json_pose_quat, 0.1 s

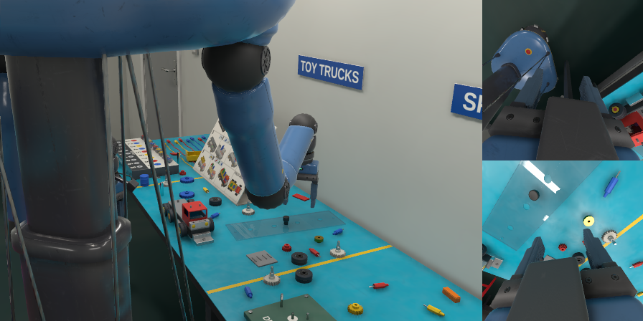R 584 -278 116, 0 0 -100, -1 -100 0, 69. L 360 216 78, 0 0 -100, 94 -35 0, 65. Base. Camera -743 -432 668, 92 23 -31, 25 -97 1
{"right": {"position": [0.584, -0.278, 0.116], "rotation": [0.001, -1.000, 0.006, 0.002], "gripper": 0.069}, "left": {"position": [0.360, 0.216, 0.078], "rotation": [0.001, -0.823, -0.568, 0.000], "gripper": 0.065}, "base": [0.000, 0.000, 0.000]}

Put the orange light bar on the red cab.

{"right": {"position": [0.574, -0.330, 0.111], "rotation": [0.001, -0.998, 0.063, 0.000]}}
